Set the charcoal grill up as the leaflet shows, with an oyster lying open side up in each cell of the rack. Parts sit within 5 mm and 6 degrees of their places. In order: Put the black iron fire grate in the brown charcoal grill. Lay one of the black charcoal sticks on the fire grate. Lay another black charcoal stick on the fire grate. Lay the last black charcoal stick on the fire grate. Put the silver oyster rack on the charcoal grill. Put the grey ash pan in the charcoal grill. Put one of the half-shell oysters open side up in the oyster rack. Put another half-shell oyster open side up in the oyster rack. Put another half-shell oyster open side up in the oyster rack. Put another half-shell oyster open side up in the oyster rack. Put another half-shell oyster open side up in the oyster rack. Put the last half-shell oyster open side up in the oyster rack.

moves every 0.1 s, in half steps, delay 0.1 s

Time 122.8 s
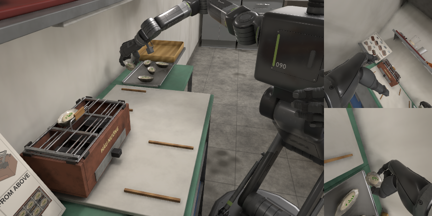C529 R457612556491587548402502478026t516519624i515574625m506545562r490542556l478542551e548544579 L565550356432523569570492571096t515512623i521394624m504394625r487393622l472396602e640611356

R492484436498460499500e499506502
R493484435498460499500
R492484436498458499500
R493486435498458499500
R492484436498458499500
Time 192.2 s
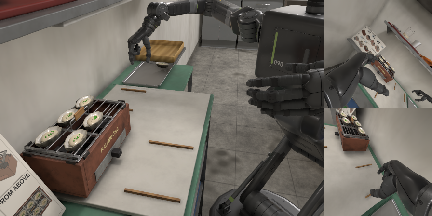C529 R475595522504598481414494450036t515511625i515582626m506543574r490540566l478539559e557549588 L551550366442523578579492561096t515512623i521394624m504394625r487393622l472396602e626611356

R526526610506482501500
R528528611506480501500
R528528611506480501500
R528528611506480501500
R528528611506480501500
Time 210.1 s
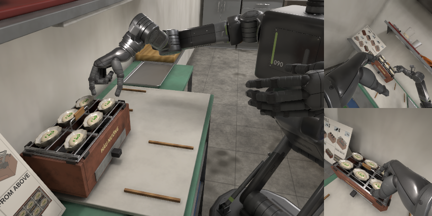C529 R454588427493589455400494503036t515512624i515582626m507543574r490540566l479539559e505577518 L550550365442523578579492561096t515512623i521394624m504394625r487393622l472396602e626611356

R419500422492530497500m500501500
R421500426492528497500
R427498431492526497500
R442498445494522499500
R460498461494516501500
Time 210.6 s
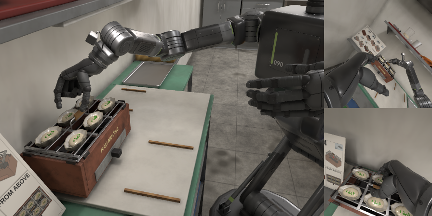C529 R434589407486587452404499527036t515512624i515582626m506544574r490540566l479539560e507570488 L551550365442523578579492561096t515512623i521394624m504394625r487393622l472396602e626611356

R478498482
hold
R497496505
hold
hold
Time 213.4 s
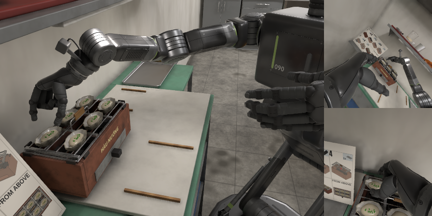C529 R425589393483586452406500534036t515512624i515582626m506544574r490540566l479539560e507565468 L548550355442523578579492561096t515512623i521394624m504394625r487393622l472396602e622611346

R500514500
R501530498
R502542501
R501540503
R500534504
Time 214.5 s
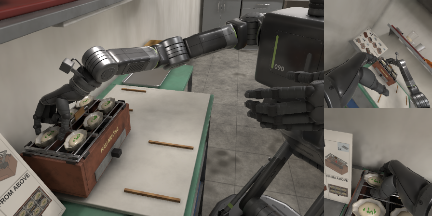C529 R425600392483586452406500533036t515512624i515582626m506544574r490540566l479539560e507571468 L547550355442523578579492561096t515512623i521394624m504394625r487393622l472396602e622611346

Ri500495500
Rt500504500i500495500
Rt500504500i500495500
Ri500494500
Rt501500500i500498500
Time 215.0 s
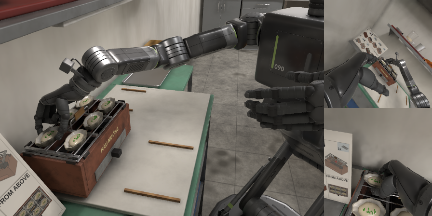C529 R425600392483586452406500534027t515518624i515575626m507544574r490540566l479539560e507571468 L547550355442523578579492561096t515512623i521394624m504394625r487393622l472396602e622611346

R501498503t500504500i500494499m500500499r500500499l500500499
Rt500509499i501490498m500500497r500500497l501500497
Rt500512498i501489498
Rm500500497r500500497l501501497
R502492504t501512498i502487498m500500497r500500497l501500497
R501488506500496500500m500500497r500500497
R500488507500490500500m500500497r500500497l500500498
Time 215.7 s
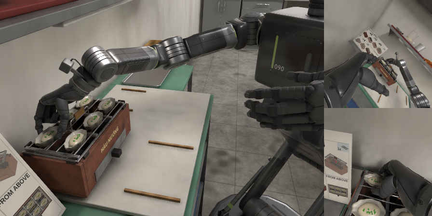C529 R425600392483586452406500534025t515519624i515574626m507544570r490540562l479540556e507571468 L547550355442523578579492561096t515512623i521394624m504394625r487393622l472396602e622611346

R499494509499484502500
R499502509499486502500m500500497r500500497l500500498
R499506506t501509499i501490498
R501504503t500503500i500497500m500500501r500501500l501500500
Rt500499500i500501500r500500502l500500501
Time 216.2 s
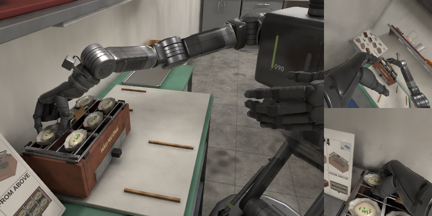C529 R425599393487586450403500525025t515519624i516573626m507544566r491540558l479539553e506572471 L547550355442523578579492561096t515512623i521394624m504394625r487393622l472396602e622611346

Rt500499500i500502500
Rt500498500i500502500l500500501
Rt500498500i500502500
Rt500495500i500506500m500500501r500500501l500500501
Ri500506500m500500503r500500502l500500502
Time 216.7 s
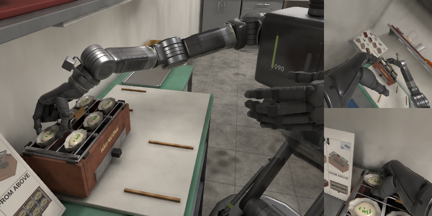C529 R425600393487586450403500525029t515516624i515576626m507544568r491540560l479539554e506572471 L547550355442523578579492561096t515512623i521394624m504394625r487393622l472396602e622611346

Rm500499505r499501503l500500504
Rr499501503
Rm500500503r500500503l500500502
Rr500500502l500500502
Rr500500502
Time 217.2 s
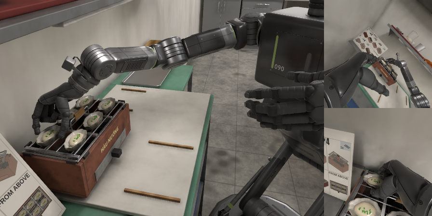C529 R425600393487586450403500525036t514512624i515582626m507544574r490540565l478539559e506572471 L547550355442523578579492561096t515512623i521394624m504394625r487393622l472396602e622611346

Rr500500501
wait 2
R501476503
R504454505t501496500i500503500
R518440516t501491500i500509500
R534450533t501486500i500514500
R555466555t500483500i500514500e479522583
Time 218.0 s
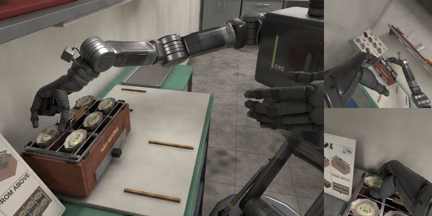C529 R426593394487586450403500525041t515508625i515586626m507544574r490540566l478539560e505570473 L547550355442523578579492561096t515512623i521394624m504394625r487393622l472396602e622611346

R572482570t500484498i500515497e482532602
R583492579
R587492580
R587490580i500502500
R585492579
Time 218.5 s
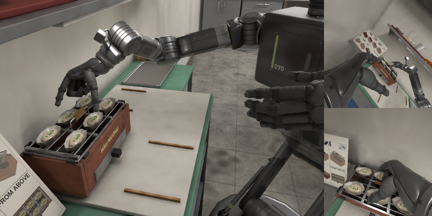C529 R442588410486585450403499525071t515488623i515605623m507544574r490540566l478539560e502578496 L547550355442523578579492561096t515512623i521394624m504394625r487393622l472396602e622611346

R585492579e507510587
R585492579e510504586
R587490580e514500584
R585490579
R587492580
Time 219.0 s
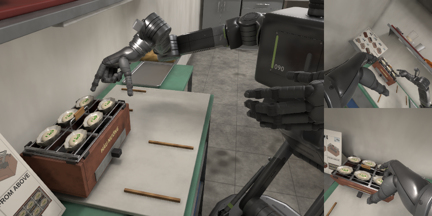C529 R463586429486585450403499525072t515488623i515606624m507544574r490540566l478539560e504581517 L547550355442523578579492561096t515512623i521394624m504394625r487393622l472396602e622611346

R585492579
R583492575
R577492569
R562494555e523480559
R542494538501498498500
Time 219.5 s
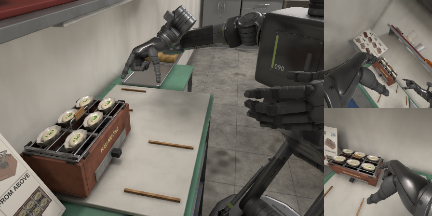C529 R483584447486585450403499525072t515488623i515606624m507544574r490540566l478539560e510580535 L547550355442523578579492561096t515512623i521394624m504394625r487393622l472396602e622611346

R522496521
hold
hold
hold
hold
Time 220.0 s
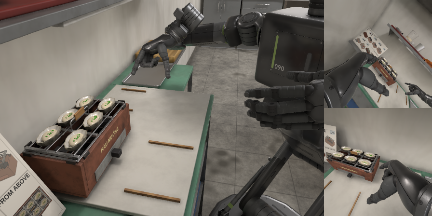C529 R488583453487586450403500524072t515488623i515606624m507544574r490540566l478539560e512577541 L547550355442523578579492561096t515512623i521394624m504394625r487393622l472396602e622611346

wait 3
R501500498
hold
R501498498
hold
hold
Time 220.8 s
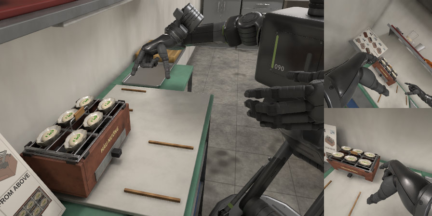C529 R488583452487586450403500524072t515488623i515606624m507544574r490540566l478539560e512577541 L547550355442523578579492561096t515512623i521394624m504394625r487393622l472396602e622611346

hold
hold
hold
hold
hold
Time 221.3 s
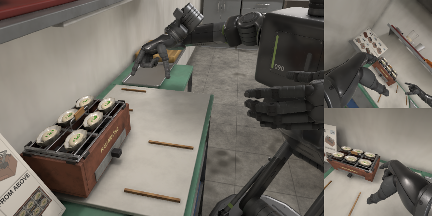C529 R488583452487586450403500524072t515488623i515606624m507544574r490540566l478539560e512577541 L547550355442523578579492561096t515512623i521394624m504394625r487393622l472396602e622611346

hold
hold
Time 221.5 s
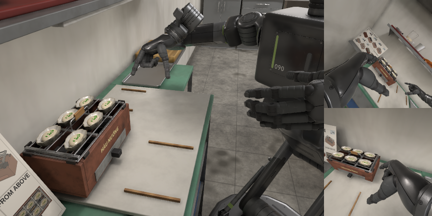C529 R488583452487586450403500524072t515488623i515606624m507544574r490540566l478539560e512577541 L547550355442523578579492561096t515512623i521394624m504394625r487393622l472396602e622611346

hold
hold
hold
hold
hold
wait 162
done
